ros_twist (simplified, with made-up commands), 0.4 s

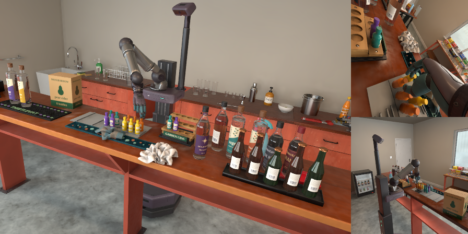R 545 124 118, 0 0 -100, 76 65 0, 27, tips 15 26 125, 24 68 126, 6 68 125, -10 40 66, -22 39 59. Base. Camera 1826 819 674, -88 -32 -35, -37 92 9

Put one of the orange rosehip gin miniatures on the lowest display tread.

twist: {linear: {x: 0.000, y: 0.000, z: -0.027}, angular: {x: 0.00, y: 0.00, z: 0.00}}
gripper: {position: 0.027}
thumb: {thumb_x: 0.000, thumb_y: 0.000, thumb_z: 0.000}
index: {index_x: 0.000, index_y: 0.000, index_z: 0.000}
middle: {middle_x: 0.000, middle_y: 0.000, middle_z: 0.000}
ring: {ring_x: 0.000, ring_y: 0.000, ring_z: 0.000}
little: {little_x: 0.000, little_y: 0.000, little_z: 0.000}
cmd_vel: {linear: {x: 0.000, y: 0.000}, angular: {z: 0.000}}
